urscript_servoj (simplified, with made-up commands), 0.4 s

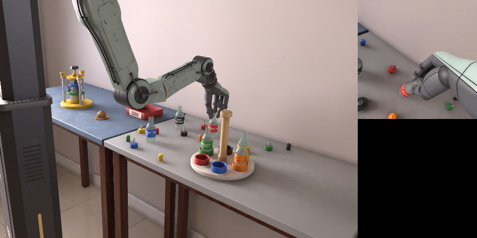R joints -10 17 89 2 -68 -3, 680 126 105, 0 0 -100, 98 21 0, 11, tips 20 43 148, 31 71 150, 7 73 150, -13 49 73. Torso joints 744. Base. Camera -277 -937 561, 56 77 -32, 82 -58 4
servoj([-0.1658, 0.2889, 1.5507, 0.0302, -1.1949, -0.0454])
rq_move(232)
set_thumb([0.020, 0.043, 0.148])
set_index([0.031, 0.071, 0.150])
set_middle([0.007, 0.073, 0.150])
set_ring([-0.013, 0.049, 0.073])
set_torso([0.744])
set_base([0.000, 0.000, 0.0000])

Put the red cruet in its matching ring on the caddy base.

servoj([-0.1856, 0.2344, 1.7163, -0.0664, -1.2995, 0.0970])
rq_move(254)
set_thumb([0.022, 0.066, 0.140])
set_index([0.029, 0.060, 0.146])
set_middle([0.007, 0.061, 0.145])
set_ring([-0.014, 0.051, 0.068])
set_base([0.000, 0.000, 0.0004])
